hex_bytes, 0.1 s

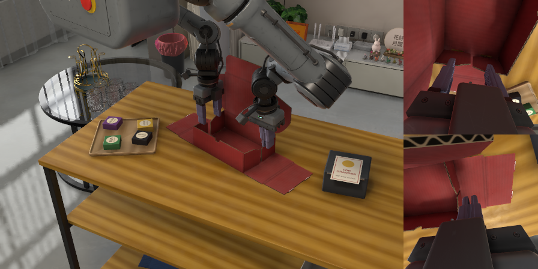R 162 835 1231, 8 99 8, 72 -1 -70, 4. L -9 852 1427, 1 100 0, -72 1 -69, 60. Base. Camera 933, -2 54 84, 100 4 0

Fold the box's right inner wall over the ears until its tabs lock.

80288A81E7FA87C7DAF4080080080080080080056C800800800
